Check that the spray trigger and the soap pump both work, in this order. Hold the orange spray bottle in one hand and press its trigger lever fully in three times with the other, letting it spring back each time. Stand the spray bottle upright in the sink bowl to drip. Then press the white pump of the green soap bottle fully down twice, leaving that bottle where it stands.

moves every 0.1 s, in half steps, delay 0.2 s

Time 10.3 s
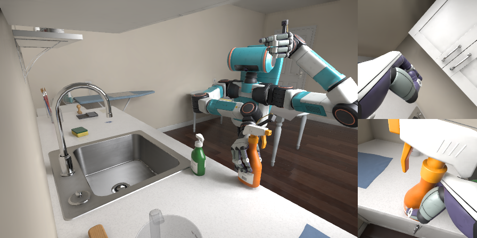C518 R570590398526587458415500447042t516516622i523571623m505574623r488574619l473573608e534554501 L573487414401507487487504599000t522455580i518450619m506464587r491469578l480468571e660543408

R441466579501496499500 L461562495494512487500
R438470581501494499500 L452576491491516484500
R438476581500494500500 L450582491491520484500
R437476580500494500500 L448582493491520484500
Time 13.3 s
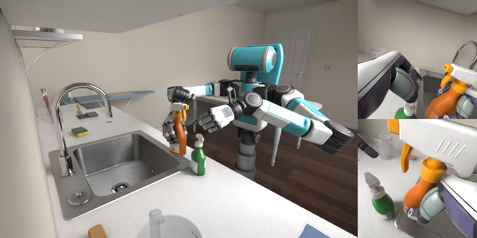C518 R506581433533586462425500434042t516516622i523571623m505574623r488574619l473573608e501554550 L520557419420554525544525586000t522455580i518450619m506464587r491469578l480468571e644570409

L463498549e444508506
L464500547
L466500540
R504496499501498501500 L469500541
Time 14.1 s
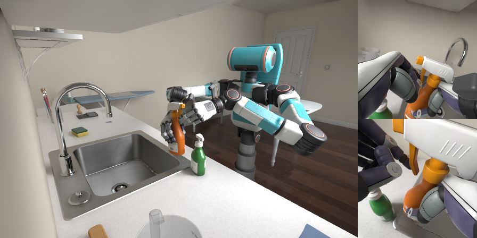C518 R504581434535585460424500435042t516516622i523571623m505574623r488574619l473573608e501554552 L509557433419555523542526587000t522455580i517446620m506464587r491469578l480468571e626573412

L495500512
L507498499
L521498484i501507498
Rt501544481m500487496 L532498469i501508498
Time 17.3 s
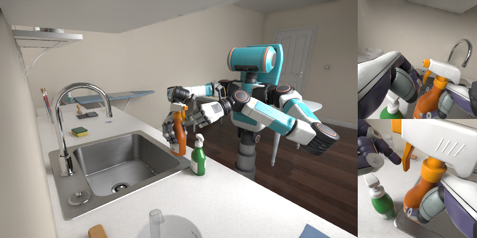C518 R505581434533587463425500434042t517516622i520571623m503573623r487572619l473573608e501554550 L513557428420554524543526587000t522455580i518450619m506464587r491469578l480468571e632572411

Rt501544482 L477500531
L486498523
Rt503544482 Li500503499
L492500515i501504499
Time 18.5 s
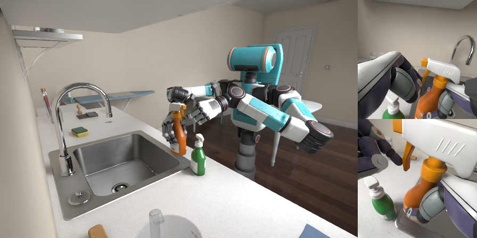C518 R506581434534586462425500434042t518515623i520571623m503573623r487572619l473573608e501554550 L516556425424564512540532586000t522455580i518453618m506464587r491469578l480468571e631567410

R476504500503502503500 L537482470476486479500
R450514501501504501500 L529488482476488479500i499497501
R423520501501508501500 L520498496477492480500
R409528503503510500500 L514510507477494483500
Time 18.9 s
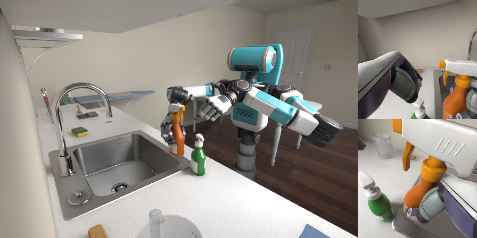C518 R502582433532587463424500435042t518515623i520571623m503573623r487572619l473573608e501554550 L524554418433574495537540584000t522455580i518451619m506464587r491469578l480468571e634562408

R405532501503510500500e505508493 L505524509485496489500
R405540504503510500500e505510488 L500532506493500495500
R413552505503510500500e508518485 L501522501
R426566504503510500500e511528479 L503506500
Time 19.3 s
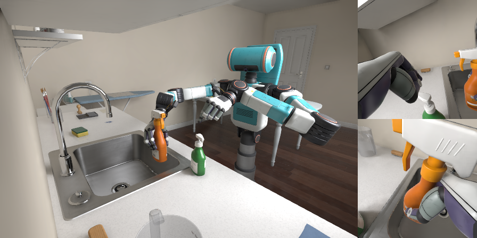C518 R482590433530588462420501440042t518515623i520571623m503573623r487572619l473573608e502556548 L526557418441579482539547579000t522455580i518450619m506464587r491469578l480468571e632560408

R440578502501508501500e513532478
R454590503501506501500e516538478
R467596502501506501500e517542477
R479596500e521544476
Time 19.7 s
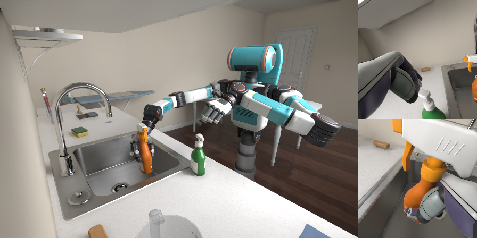C518 R467606434528588462417503445042t518515623i520571623m503573623r487572619l473573608e504562544 L526559418441579482539547579000t522455580i518450619m506464587r491469578l480468571e633561408

R487590501501504501500e523540474
R493576501e521534479
R499556501e517526483
R500542500e516520485
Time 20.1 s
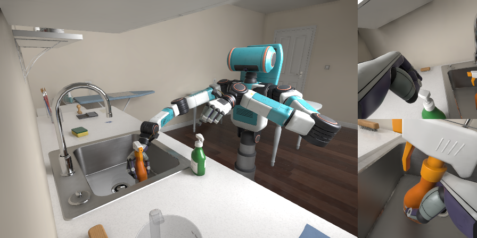C518 R462629434527588462415503448042t518515623i520571623m503573623r487572619l473573608e510573537 L526559418441579482539547579000t522455580i518450619m506464587r491469578l480468571e633561408

R500526500e511512488
R503518500e507510493
R499506501e504504496
Re501502499
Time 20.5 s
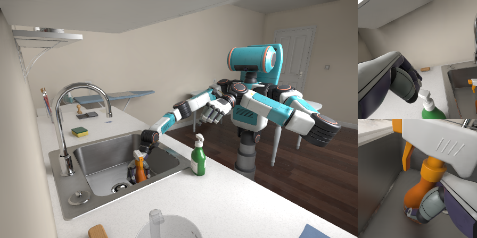C518 R462636434527588462415503448042t518515622i520571623m503573623r487572619l473573608e512576534 L526559418441579482539547579000t522455580i518450619m506464587r491469578l480468571e633561408

R501504501
hold
hold
R501508501499500499500t501534489i500480495m501491497r500496499
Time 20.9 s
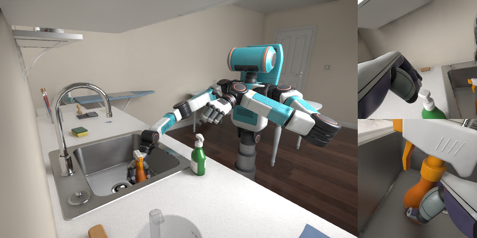C518 R462636434526588461415503448042t519515623i520571623m503573623r487572619l473573608e512577534 L526559418441579482539547579000t522455580i518450619m506464587r491469578l480468571e633562408

Rt500513498i500493499m500497499r500499500
Rt500499500i500501500m500501500r500501500
Rl500501500
Ri500501500m500501500r500502500l500502500
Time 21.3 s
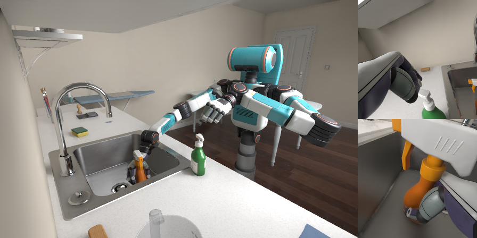C518 R462636434527588460415502448044t519514623i520572623m503573622r487572619l473573608e512577534 L526559418441579482539547579000t522455580i518450619m506464587r491469578l480468571e633561408

Rt499500499i500501500m500502500l500502500
Rt499498499i500503500m500504500r500504500l500504500
Rt497497499i500507500m500507500r500506500l500507499
Rt496496499i501509499m500509500r500509500l500509498
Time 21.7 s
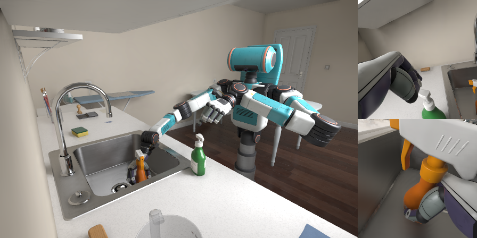C518 R462637434527588461415503448047t520512622i520573623m503575623r487573619l473575608e513577534 L526559418441579482539547579000t522455580i518450619m506464587r491469578l480468571e633561408

Rt496496500i501510500m501510500r500511500l500511497
Rt498495500i501510499m501511500r500511500l500511497
Rt499494500i500510499m501510500r500510500l499510496
Rt500496500m500506500l499506498
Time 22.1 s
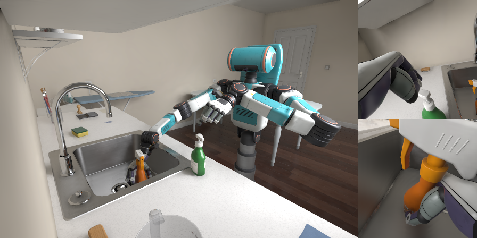C518 R462637434527588461415503448062t516508622i521584623m504585623r487584619l473586605e513578534 L526559418441579482539547579000t522455580i518450619m506464587r491469578l480468571e633561408

Rm500502500l500502499
R500496503i500501500
R489484518
R479470537
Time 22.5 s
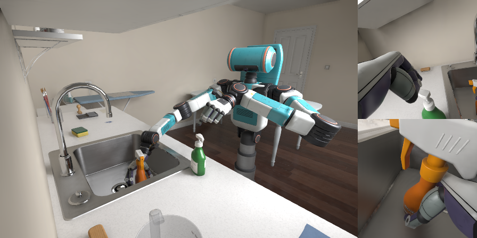C518 R462637434527588461415503448075t515503622i521592622m504593623r487592619l472593603e512577534 L526559418441579482539547579000t522455580i518450619m506464587r491469578l480468571e633561408

R471454558l500499500e466476565
R469442570
R471432573l500499501
R479428570l500499501
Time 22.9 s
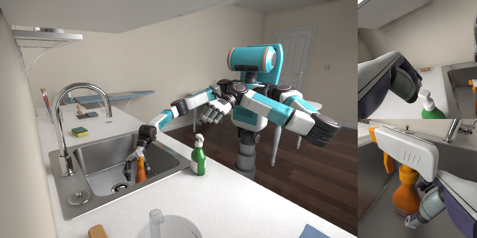C518 R456628445526588461415502448075t515503622i521592622m504593623r487592619l472592603e506573547 L526559418441579482539547579000t522455580i518450619m506464587r491469578l480468571e633561408

R481418563
R484414557l500501500
R488410550e484456549
R490406543
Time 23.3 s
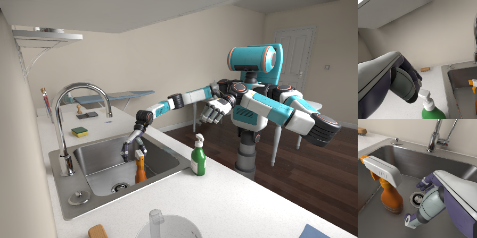C518 R452613458526588461415502448075t515503622i521592622m504593623r487592619l472591604e502568560 L526559418441579482539547579000t522455580i518450619m506464587r491469578l480468571e633561408

R489406539
R491412535
R494430529
R496450520
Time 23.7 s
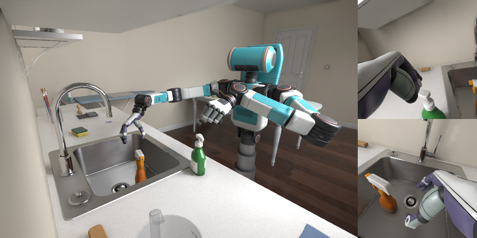C518 R449593468526588461415502448075t515503622i521592622m504593623r487592619l472592603e499559570 L526559418441579482539547579000t522455580i518450619m506464587r491469578l480468571e633561408

R498474510
hold
hold
hold
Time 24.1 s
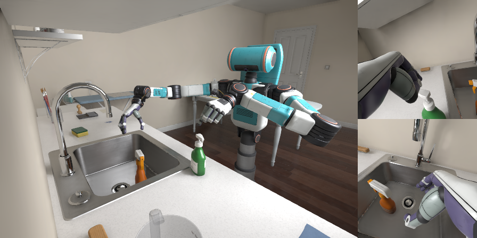C518 R449585471527588461415503448075t515503622i521592622m504593623r487592619l472592603e499555573 L526559418441579482539547579000t522455580i518450619m506464587r491469578l480468571e633561408

L501516501
L501534501
L501540501
L501540501
L501540504
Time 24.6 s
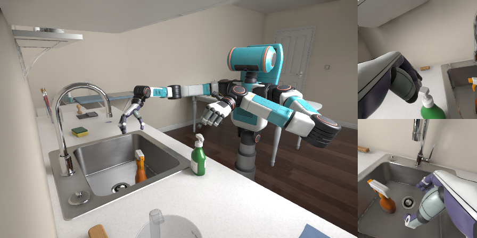C518 R449585471527588461415503448075t515503622i521592622m504593623r487592619l472592603e499555573 L526564418441579482539547579000t522455580i518450619m506464587r491469578l480468571e634564409

L502540506e510514502
L504538504e510510502
L503540503
L501534501
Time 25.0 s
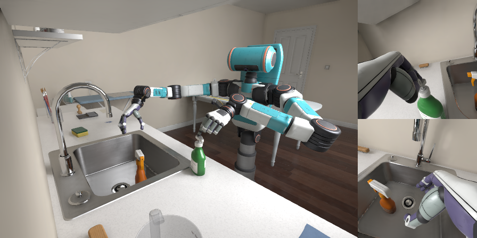C518 R449585471527588461415503448075t515503622i521592622m504593623r487592619l472592603e499555573 L526571419441578482539548579000t522455580i517449620m506464587r491469578l480468571e635567409

hold
L497530497i501507498
Li501508497
L499528496i501509497
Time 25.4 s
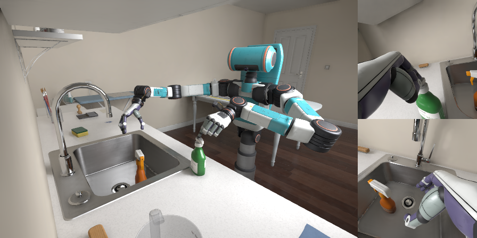C518 R449584471527588461415503448075t515503622i521592622m504593623r487592619l472592603e499555573 L527573420439577481538549578000t522455580i517445621m506464587r491469578l480468571e636568409

L498514494i501510497
L496498493i502513496
L495480491
L498470494
L497470497
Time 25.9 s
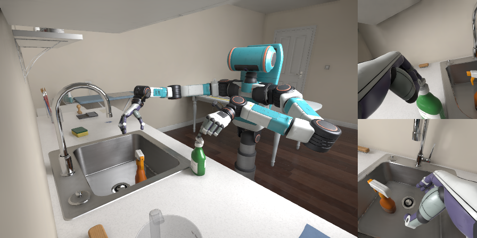C518 R449585471527588461415503448075t515503622i521592622m504593623r487592619l472592603e499555573 L527571419440578481539549578000t522455580i517448620m506464587r491469578l480468571e636568409

L497474497i500502499
L500484497i500499500
L503496500i500498501
L503514503i500497501
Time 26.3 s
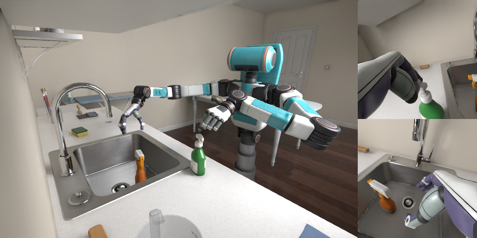C518 R449585471527588461415503448075t515503622i521592622m504593623r487592619l472592603e499555573 L526566418441579482539547579000t522456580i518454618m506464587r491469578l480468571e634565409

L501530504e506508500
L502540506e508512501
L502540506
L504538504
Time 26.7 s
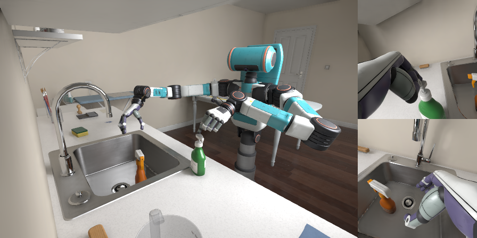C518 R449585471527588461415503448075t515503622i521592622m504593623r487592619l472592603e499555573 L526569418441579482539547579000t522456580i518451619m506464587r491469578l480468571e635566409

L503536503i500502499
L500532500
L499530499
Li500505499
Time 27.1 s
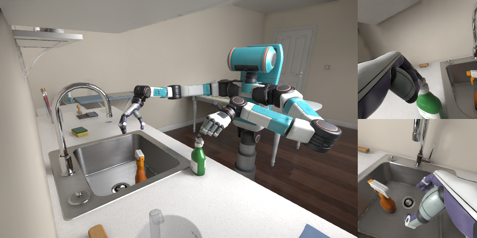C518 R449584471527588461415503448075t515503622i521592622m504593623r487592619l472592603e499555573 L527573420439577481538549578000t522455580i518445621m506464587r491469578l480468571e636568409

hold
L497526497i500506498
L499506499i500507498
L501482499i500508497
L507450502i500509497e490470495
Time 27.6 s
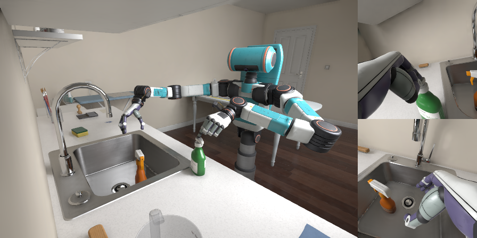C518 R449585471527588461415503448075t515503622i521592622m504593623r487592619l472592603e499555573 L527573420440577481538549578000t522455580i518444621m506464587r491469578l480468571e636568409

L518424511i500509497e493458493
L531412520i501505498e496456493
L541416525i500499500e502458493
L551424530e506460495
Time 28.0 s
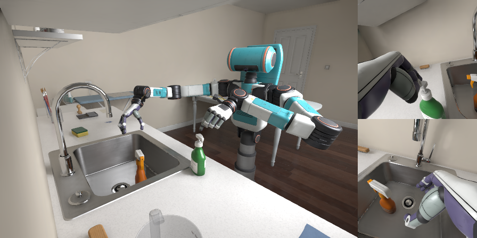C518 R449585471527588461415503448075t515503622i521592622m504593623r487592619l472592603e499555573 L529563421441579482539547579000t522455580i518453618m506464587r491469578l480468571e635563408

L559430536i500498501e507462496
L561440539e510464496
L556448536e510464496
L545460527i499498501
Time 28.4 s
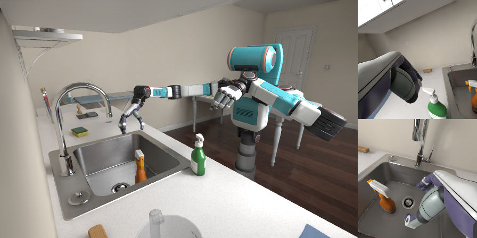C518 R449585471527588461415503448075t515503622i521592622m504593623r487592619l472592603e499555573 L539546427441579482539547579000t522455580i518452618m506464587r491469578l480468571e636554407

L533472519
L516484512
hold
L500500500
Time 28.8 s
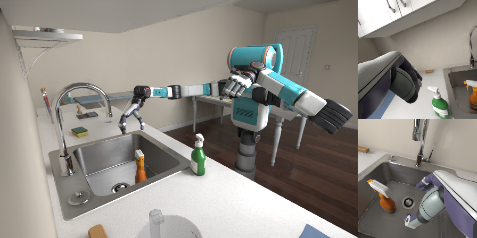C518 R449585471527588461415503448075t515503622i521592622m504593623r487592619l472592603e499555573 L550537433441579482539547579000t522455580i518451619m506464587r491469578l480468571e638548407

hold
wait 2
Lt499500502i500498501m500500501
Lt498503516i499486504m500497506r500499503l500500501
Lt496521535i500466504m498476528r498489525l499496512
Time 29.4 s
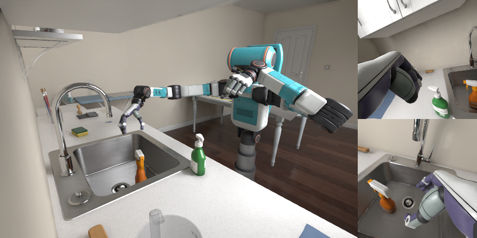C518 R449585471527588461415503448075t515503622i521592622m504593623r487592619l472592603e499555573 L550537434441579482539547579000t522455580i518450619m506464587r491469578l480468571e637548407

Lt495542539i502456501m498456534r496460542l495477530
Lt495551526i503461496m498443527r498433537l492447531
Li504477496m500457512r498437517l493438516
Lt499518501i503490497m500476502l495452499
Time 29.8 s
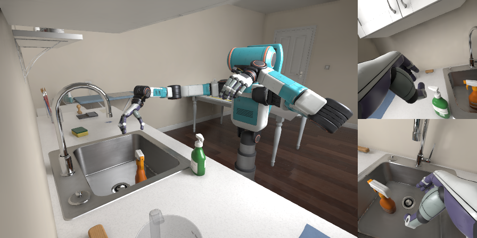C518 R449585471527588461415503448075t515503622i521592622m504593623r487592619l472592603e499555573 L550537434441579482539547579059t516490622i519407622m504425621r489435619l475447600e637548407

Lt499507499m500487499l500481495
Lm500492499r500495499l500492496
Li500499500
hold
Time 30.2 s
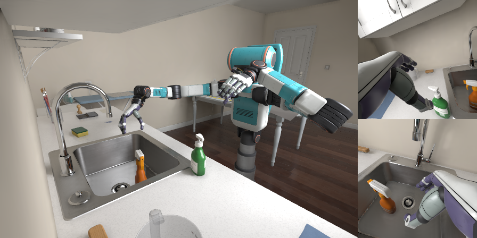C518 R449585471527588461415503448075t515503622i521592622m504593623r487592619l472592603e499555573 L550537434441579482539547579093t515509622i522397619m504399623r487396620l471402600e637548407

hold
hold
Lr500499499
hold
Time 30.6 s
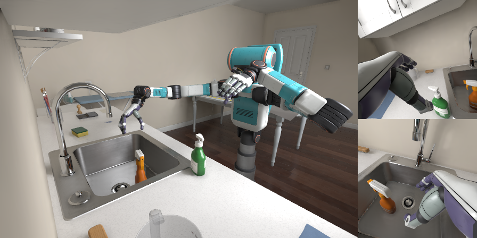C518 R449585471527588461415503448075t515503622i521592622m504593623r487592619l472592603e499555573 L550537434441579482539547579093t514510622i522396619m504395623r487394620l471399599e637548407

hold
hold
hold
hold
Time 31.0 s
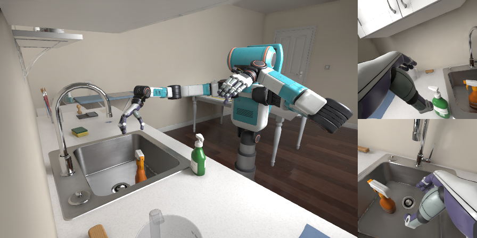C518 R449585471527588461415503448075t515503622i521592622m504593623r487592619l472592603e499555573 L550537434441579482539547579093t514510622i521396619m504395623r487393619l471399599e637548407

done
